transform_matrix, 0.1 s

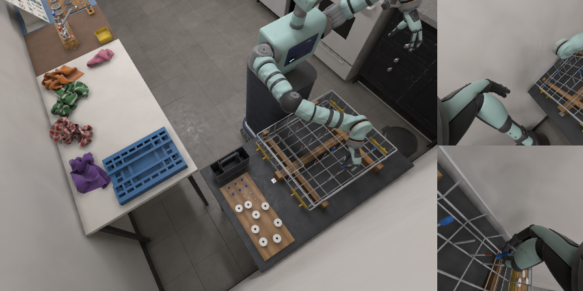R 672 -196 1028, -9 -34 -94, 96 -26 0, 3, tips 12 31 104, 20 46 105, 5 47 105. L 438 153 1366, 0 0 -100, -100 0 0, 81, tips 13 10 103, 18 -89 104, 3 -90 105. Base. Camera 774 -805 2101, -42 16 -89, 52 85 -10
right matrix: 0.247 0.964 -0.094 0.672 0.903 -0.264 -0.338 -0.196 -0.351 -0.001 -0.936 1.028; gripper: 0.003; thumb: 0.012 0.031 0.104; index: 0.020 0.046 0.105; middle: 0.005 0.047 0.105
left matrix: 0.001 -1.000 0.001 0.438 -1.000 -0.001 0.000 0.153 0.000 -0.001 -1.000 1.366; gripper: 0.081; thumb: 0.013 0.010 0.103; index: 0.018 -0.089 0.104; middle: 0.003 -0.090 0.105
base: 0.000 0.000 0.000

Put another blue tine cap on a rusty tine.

right matrix: 0.249 0.964 -0.090 0.673 0.904 -0.265 -0.337 -0.196 -0.348 0.003 -0.937 1.019; gripper: 0.000; thumb: 0.012 0.035 0.103; index: 0.019 0.044 0.105; middle: 0.005 0.045 0.105
left matrix: 0.001 -1.000 0.001 0.438 -1.000 -0.001 0.001 0.152 -0.001 -0.001 -1.000 1.366
